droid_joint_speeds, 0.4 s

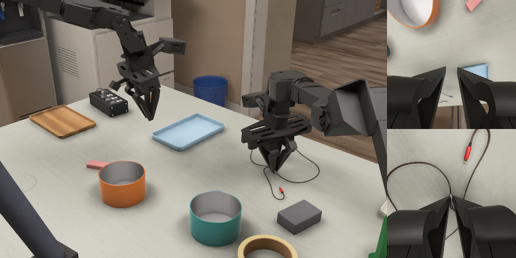R joints 42 48 54 -1 72 -19, 494 -89 19, 9 6 -99, -87 49 -4, 5. L joints 46 11 96 -1 60 18, 375 151 126, 16 -15 -97, 48 88 -6, 18. Camera -248 -401 512, 73 51 -45, 57 -82 0

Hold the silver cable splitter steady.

[0.16, 0.04, -0.04, 0.00, -0.07, -1.08, 0.96, 0.01, -0.05, 0.21, 0.05, -0.36, -0.46, 0.73]
